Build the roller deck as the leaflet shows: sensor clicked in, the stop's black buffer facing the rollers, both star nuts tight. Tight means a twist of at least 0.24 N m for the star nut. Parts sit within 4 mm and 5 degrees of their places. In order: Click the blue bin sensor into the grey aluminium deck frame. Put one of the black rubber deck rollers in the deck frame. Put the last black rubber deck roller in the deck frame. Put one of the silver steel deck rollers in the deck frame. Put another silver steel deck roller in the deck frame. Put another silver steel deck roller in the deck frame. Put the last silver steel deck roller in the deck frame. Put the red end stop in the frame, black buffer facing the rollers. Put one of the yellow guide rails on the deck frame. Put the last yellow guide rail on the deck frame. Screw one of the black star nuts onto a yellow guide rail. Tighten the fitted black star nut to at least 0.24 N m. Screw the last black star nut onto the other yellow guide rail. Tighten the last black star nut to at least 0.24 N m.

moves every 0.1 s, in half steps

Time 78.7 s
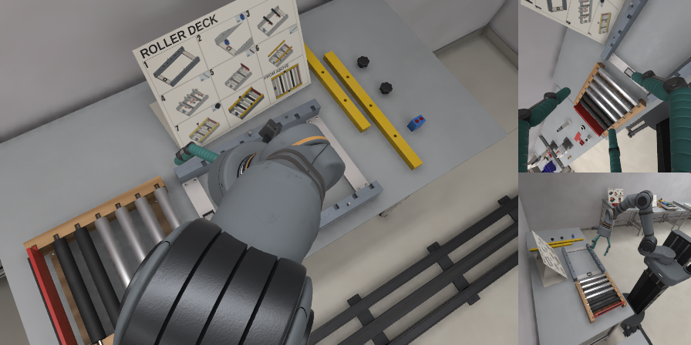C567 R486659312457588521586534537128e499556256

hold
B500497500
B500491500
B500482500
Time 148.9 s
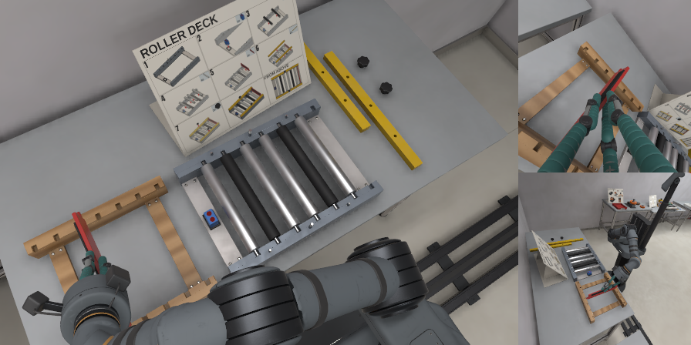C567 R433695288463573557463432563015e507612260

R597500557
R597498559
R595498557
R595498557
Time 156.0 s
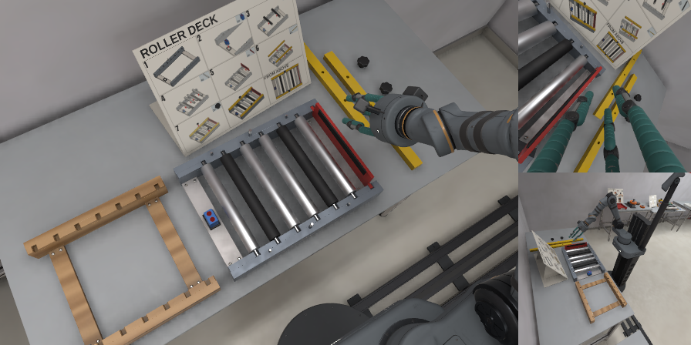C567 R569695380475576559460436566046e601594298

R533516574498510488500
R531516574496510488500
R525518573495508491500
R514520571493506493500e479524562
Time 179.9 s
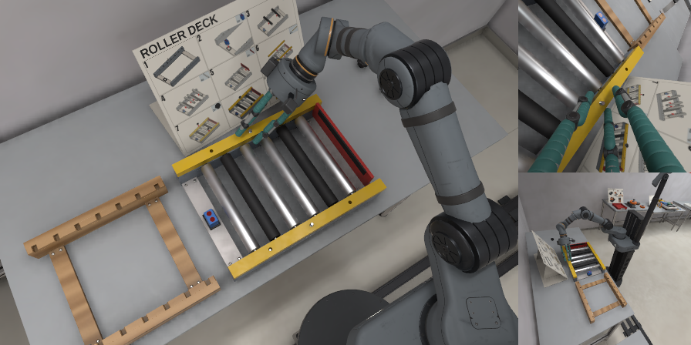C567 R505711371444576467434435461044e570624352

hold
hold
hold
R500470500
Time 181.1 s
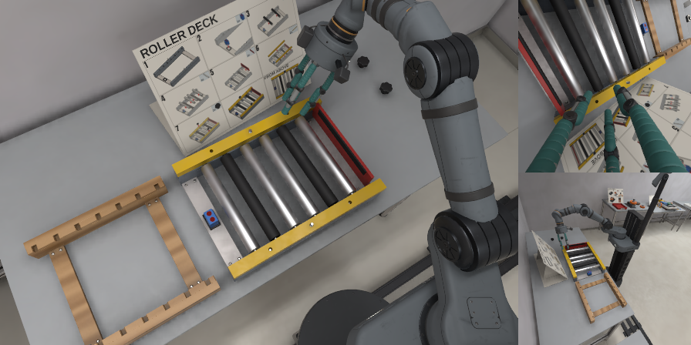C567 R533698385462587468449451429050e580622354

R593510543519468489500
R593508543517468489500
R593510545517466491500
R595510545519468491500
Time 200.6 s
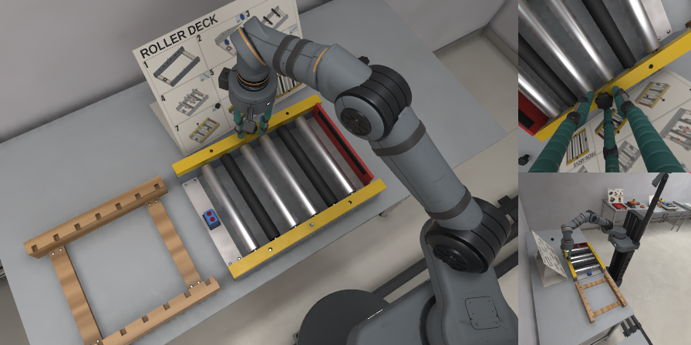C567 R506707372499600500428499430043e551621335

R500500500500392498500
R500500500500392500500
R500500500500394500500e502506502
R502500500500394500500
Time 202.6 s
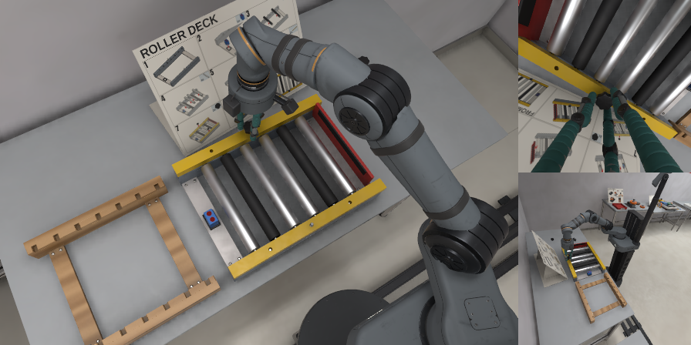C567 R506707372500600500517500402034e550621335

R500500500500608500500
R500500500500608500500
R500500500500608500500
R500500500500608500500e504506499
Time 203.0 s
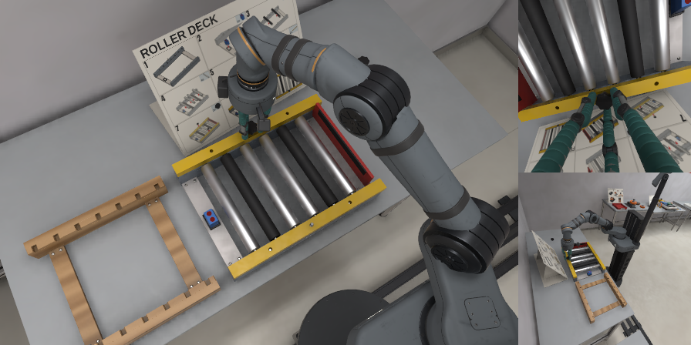C567 R506707372500600500439500421034e550621335

R500500500500608500500
R500500500500608500500
R500500500500608500500
R500500500500606502500
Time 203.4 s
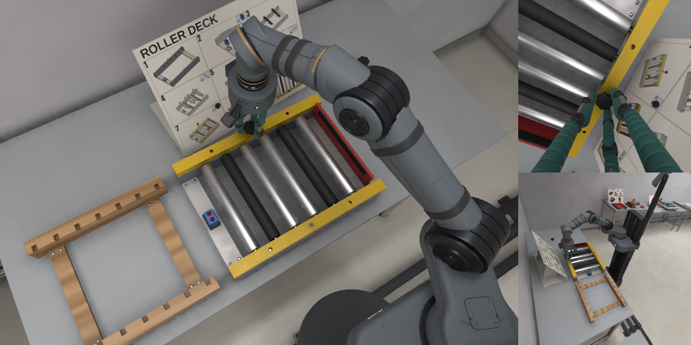C567 R506707372500600499400500492034e550621335

R500500500500608500500
R500500500500608500500
R500500500500608500500e504508501
R500500500500608500500
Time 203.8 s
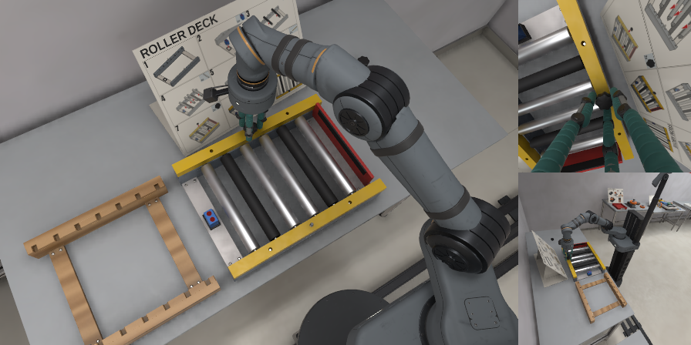C567 R506707372500600499426500568034e550622335

R500500500500608500500
R500500500500610500500
R500500500500608500500
R500500500502608500500
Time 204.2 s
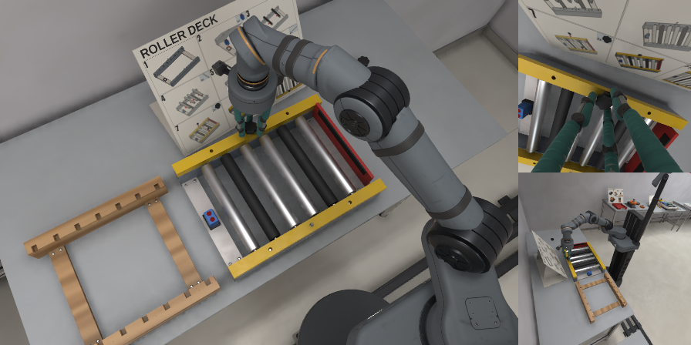C567 R506707372500600499501501600034e551622335

R500500500502608500500
R500500500500608500500
R500500500500600500500e502508502
R500500500500562500500
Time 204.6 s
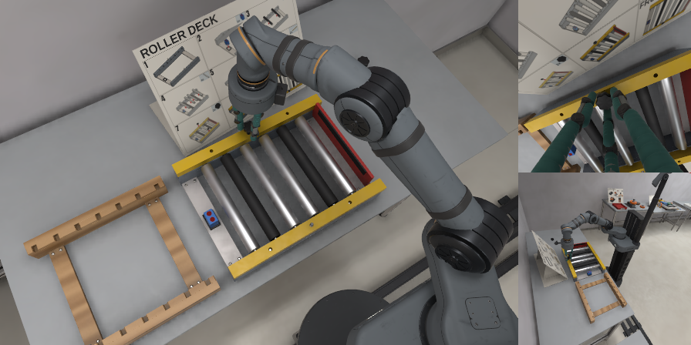C567 R506707372500600499573501569034e551623336

R500500500500522500500
hold
hold
R500500500500454500510
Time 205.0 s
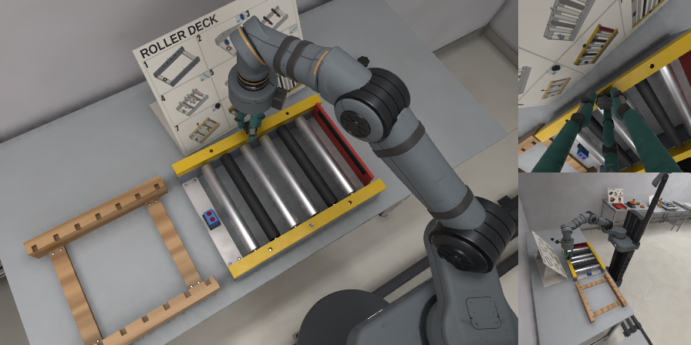C567 R506707372499600499579501561034e551623336

R500500500500408500509
R500500500502392500500
R500500500502392500500
R500500500500392500500
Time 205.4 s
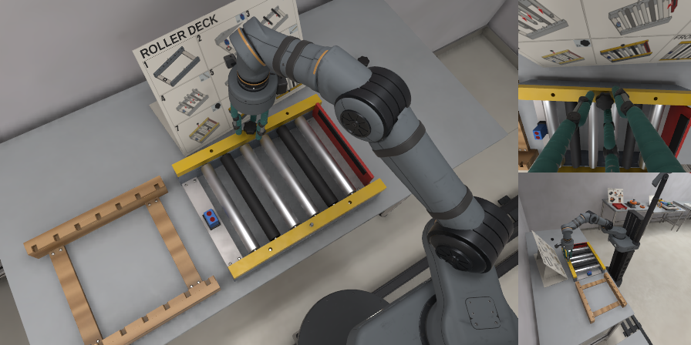C567 R506707372500600500515500599043e551622335

R500500500500392500500
R500500500500392500500e500504502
R500500500500392500500
R500500500500392500500
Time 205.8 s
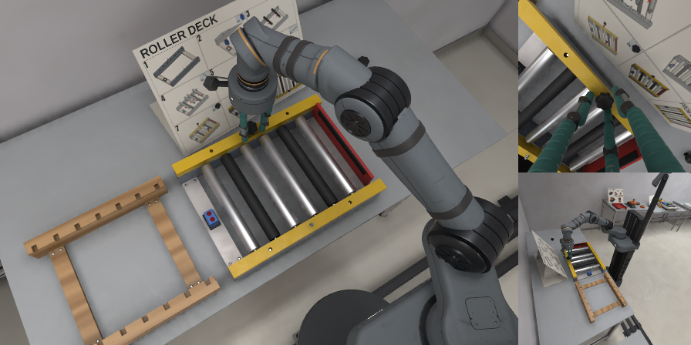C567 R506707372499600500437500577043e551622335

R500500500500392500500
R498500500500392500500
R500500500500392500500
R500500500500392498500
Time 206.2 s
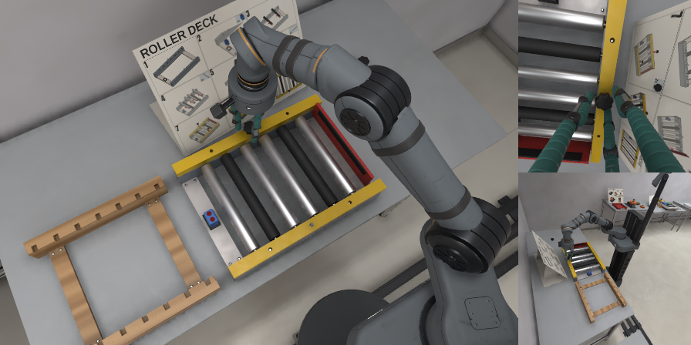C567 R506707372499600500400499506043e551621335

R500500500500392498500
R500500500500392500500e504502499
R502500500500392500500
R502500500500392500500
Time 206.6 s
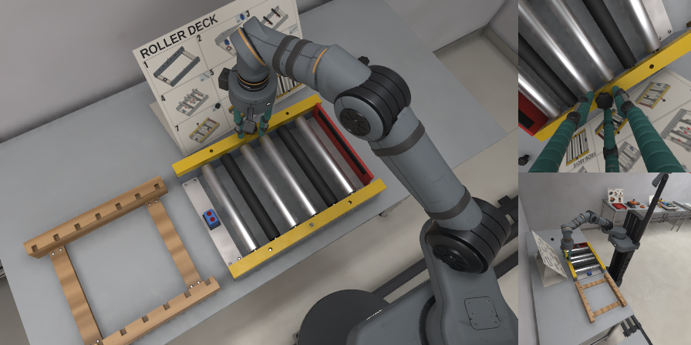C567 R506707372500600500429500430043e550621335

R498500500500392500500
R498502500500392498500
R500500500500394498500
R500500500500394500500
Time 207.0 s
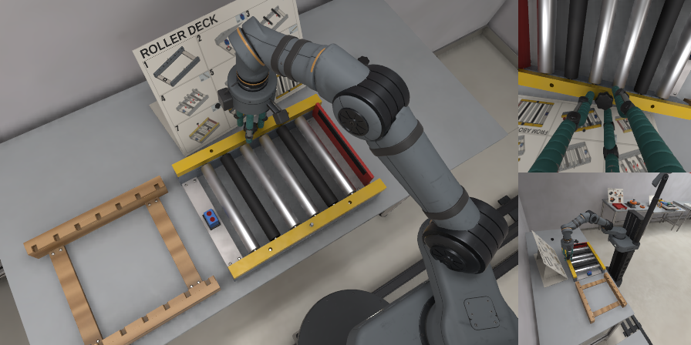C567 R506707372500600500503500400043e550620335

R500500500500392500500e504504499
R500500500500392500500
R502500500500392500500
R500500498500392500500
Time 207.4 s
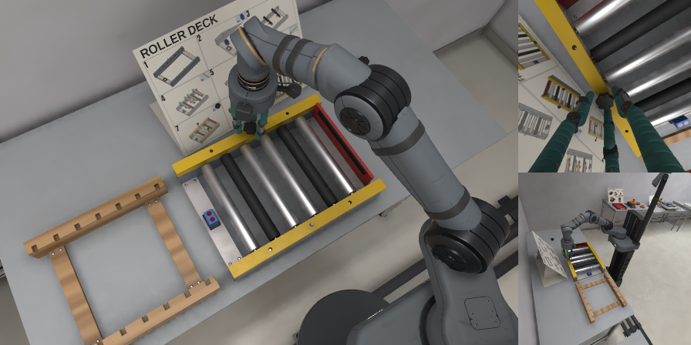C567 R506707372499600500576500435043e550621335

R500500500500392500500
R500500500500392498500
R500500502502408498460
R500500500500484500460
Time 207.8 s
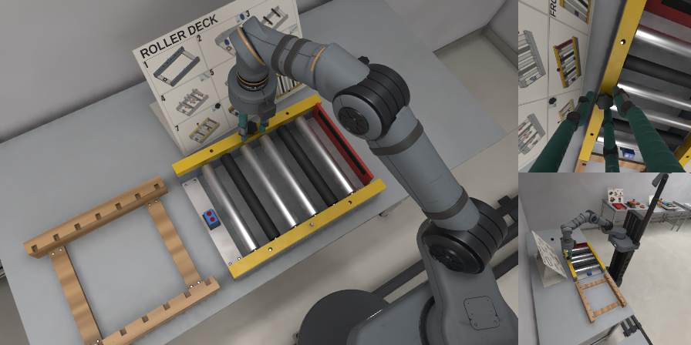C567 R506707372500600500600500508043e550620335

R500500498500566500460e504506499
R500500500500604500460
R500500500500610500500
R500500500500608500500
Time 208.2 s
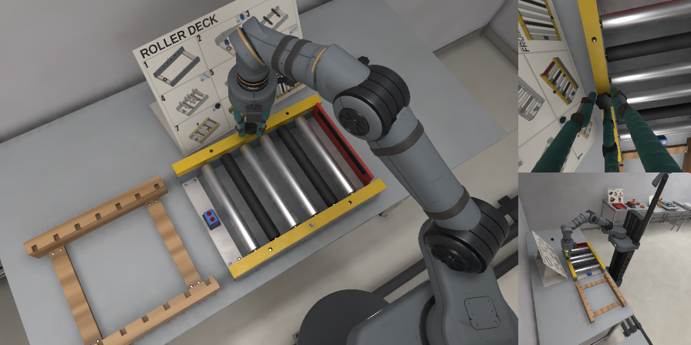C567 R506707372500600500585500447034e550621335

R500500500500608502500
R500500500500610502500
R500500500500608500500
R500500500500608500500e506506499
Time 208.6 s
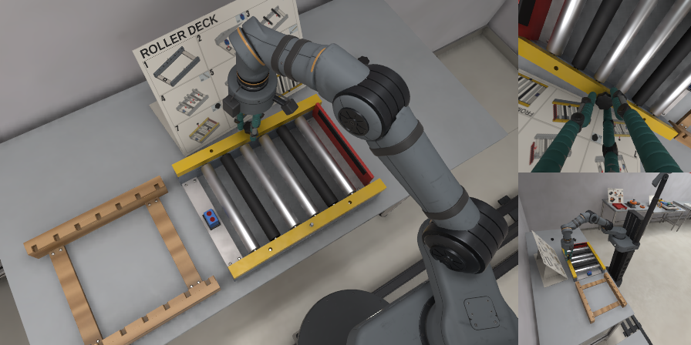C567 R506708372500600500518500402034e550620335

R500500500500608502500
R500500500500608502500
R500500500500608500500
R500500500500608500500
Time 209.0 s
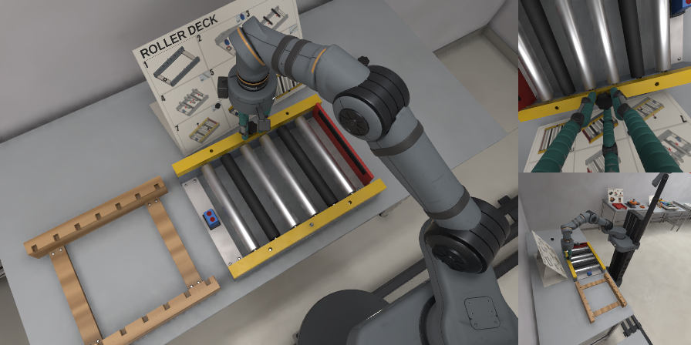C567 R506708372500600499439500421034e550621335

R500500500500610502500
R500500500500608500500
R500500500500606500500
R500500500500608500500e504508501
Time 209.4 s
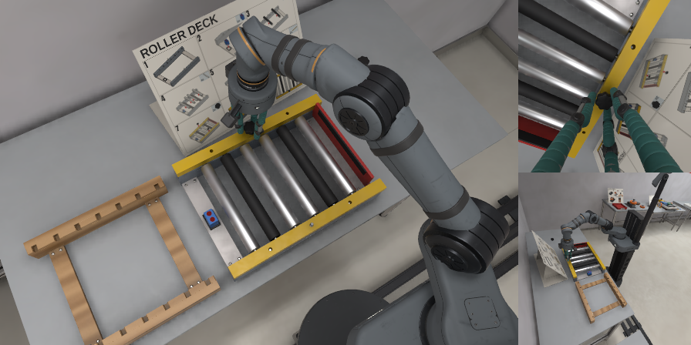C567 R506708372500600499400500491034e550621335

R500500500500610500500
R500500500502608500500
R500500500502608500500
R500500500500608500500
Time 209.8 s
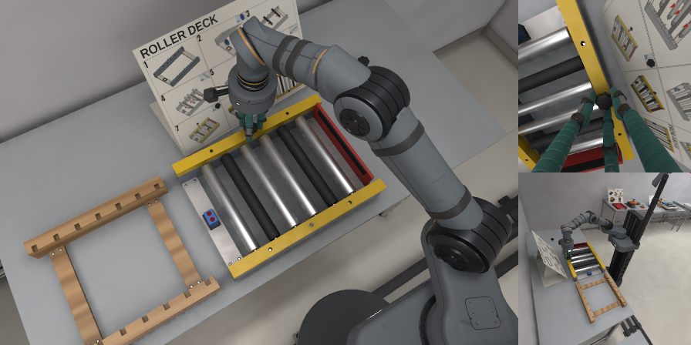C567 R506708372500600499427500568034e550622335

R500500500500606500500
R500500500500606500500
R500500500500610500500e504504499
R500500500500610500500
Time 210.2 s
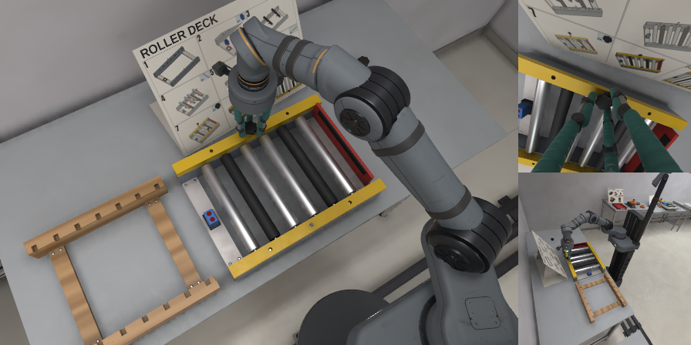C567 R506708372499600499501501600034e551622335

R500500500500608500500
R500500500500606500500
R500500500500600500500
R500500500500562500500
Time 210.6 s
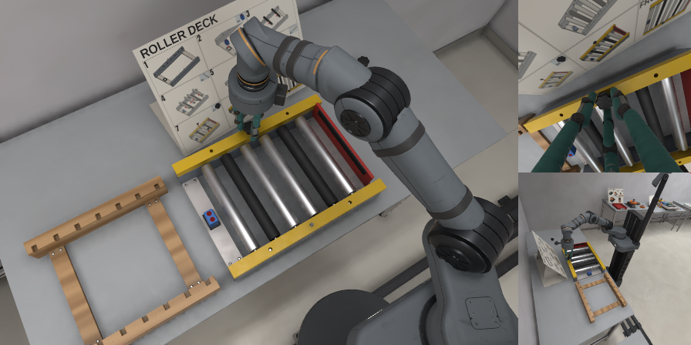C567 R506708372499600500573501569034e551622335

hold
hold
R500500500500500500500
hold
R500500500500492500510
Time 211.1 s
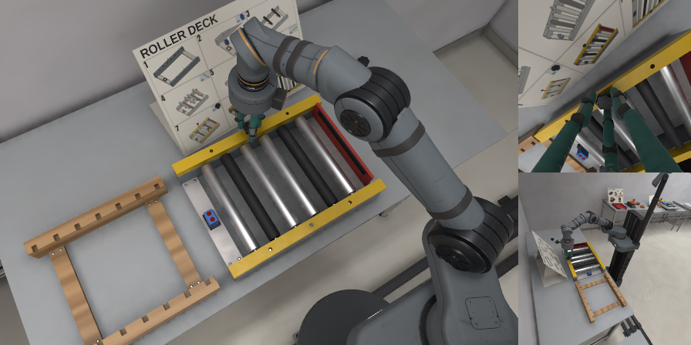C567 R506708372499600500579501562034e551622335

R500500500500454500509e500506502
R500500500500414500500
R500500500500396500500
R500500500500392500500
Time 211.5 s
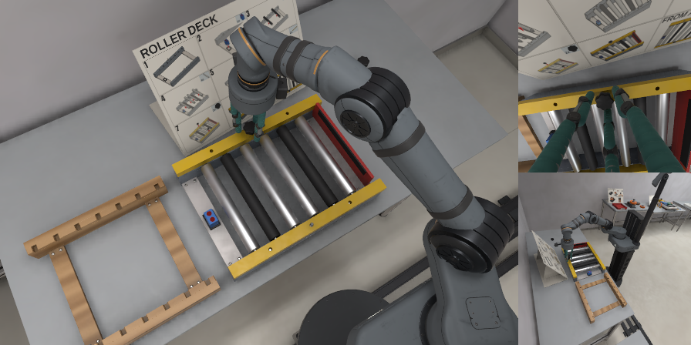C567 R506708372500600499535501594043e551622335

R498500500500390500500
R500500500500392500500
R500500500500394500500
R500500500500392500500
